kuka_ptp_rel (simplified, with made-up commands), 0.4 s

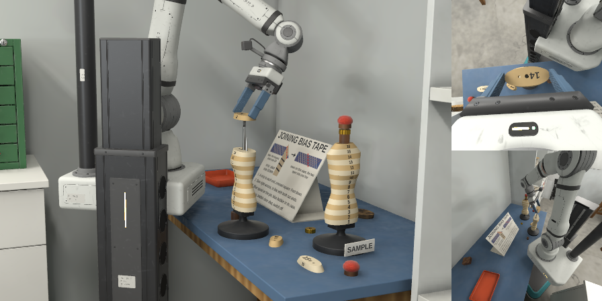R joints 101 4 121 -22 80 -34, -79 -282 319, -28 45 -85, 85 53 0, 94. Torso joints 486. Base. Camera -1707 -550 495, 97 19 -17, 19 -98 1

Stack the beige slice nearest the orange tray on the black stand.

PTP_REL {A1 0.03, A2 1.30, A3 1.50, A4 -0.22, A5 -2.62, A6 1.04}
GRIP(84.0)
